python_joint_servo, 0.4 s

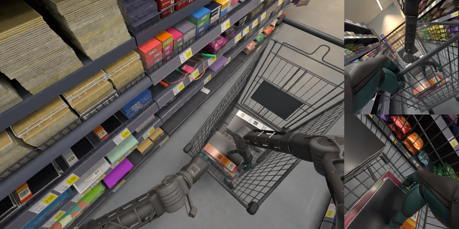R joints 41 53 -96 65 -98 65 -17, 317 -466 422, 6 24 -97, -86 -48 -18, 92, tips 14 -7 124, 21 91 125, 4 110 125, -12 106 122. L joints 30 18 -81 112 8 -45 29, 310 -183 682, 15 -31 -94, -41 85 -34, 0, tips 16 -49 121, 21 -63 124, 4 -64 125, -12 -65 121. Torso joints 209. Base. Head -20 60. Camera 223 -23 1356, 47 -17 -87, -34 -94 0
right.servo_j([0.716, 0.933, -1.673, 1.138, -1.708, 1.142, -0.292])
right.gripper.move(0.092)
right.move_thumb(0.014, -0.007, 0.124)
right.move_index(0.021, 0.091, 0.125)
right.move_middle(0.004, 0.110, 0.125)
right.move_ring(-0.012, 0.106, 0.122)
left.servo_j([0.519, 0.316, -1.410, 1.954, 0.147, -0.792, 0.509])
left.gripper.move(0.000)
left.move_thumb(0.016, -0.049, 0.121)
left.move_index(0.021, -0.063, 0.124)
left.move_middle(0.004, -0.064, 0.125)
left.move_ring(-0.012, -0.065, 0.121)
torso.move(0.209)
base.move(0.000, 0.000, 0.000)
head.move(-0.348, 1.047)

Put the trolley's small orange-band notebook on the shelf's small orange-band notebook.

right.servo_j([0.722, 0.920, -1.650, 1.126, -1.686, 1.121, -0.323])
right.move_thumb(0.014, -0.006, 0.124)
right.move_ring(-0.012, 0.107, 0.121)
left.servo_j([0.517, 0.320, -1.409, 1.959, 0.144, -0.796, 0.511])
left.move_thumb(0.020, -0.072, 0.108)
left.move_index(0.020, -0.048, 0.119)
left.move_middle(0.004, -0.053, 0.121)
left.move_ring(-0.012, -0.061, 0.120)
